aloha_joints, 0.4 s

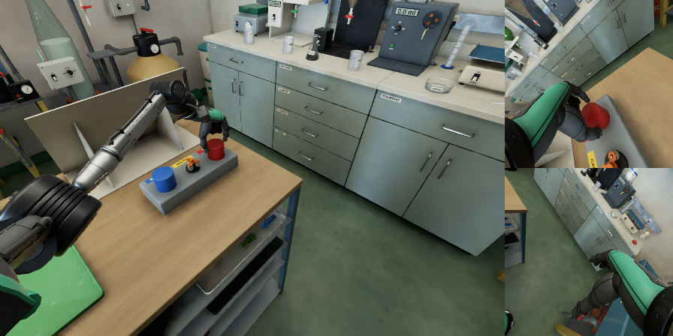R joints 35 112 -26 137 84 -53 44, 381 -321 257, -1 0 -100, 100 0 -1, 96, tips 15 -12 123, 21 106 124, 4 106 125, -13 107 122, -28 104 102. L joints 51 34 -26 64 56 -68 -22, 643 315 101, 1 1 -100, -90 43 0, 40, tips 16 -9 125, 16 -83 126, 6 -45 63, -10 -42 57, -22 -41 51. Torso joints 328. Base. Head 17 39. Camera 103 25 532, 71 23 -66, 30 -96 -1
[0.896, 0.599, -0.450, 1.112, 0.974, -1.181, -0.392, 0.42, 0.016, -0.009, 0.125, 0.016, -0.083, 0.126, 0.006, -0.045, 0.063, -0.010, -0.042, 0.057, -0.022, -0.041, 0.051, 0.618, 1.958, -0.456, 2.383, 1.473, -0.934, 0.762, 1.00, 0.015, -0.012, 0.123, 0.021, 0.106, 0.124, 0.004, 0.106, 0.125, -0.013, 0.107, 0.122, -0.028, 0.104, 0.102, 0.328, 0.000, 0.000, 0.000, 0.301, 0.681]

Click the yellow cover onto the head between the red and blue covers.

[0.868, 0.680, -0.410, 1.275, 0.998, -1.278, -0.317, 0.54, 0.016, 0.000, 0.124, 0.016, -0.092, 0.125, 0.006, -0.044, 0.073, -0.010, -0.040, 0.062, -0.021, -0.038, 0.057, 0.619, 1.960, -0.456, 2.385, 1.474, -0.934, 0.763, 1.00, 0.015, -0.012, 0.123, 0.021, 0.106, 0.124, 0.004, 0.106, 0.125, -0.013, 0.107, 0.122, -0.028, 0.104, 0.102, 0.328, 0.000, 0.000, 0.000, 0.300, 0.680]
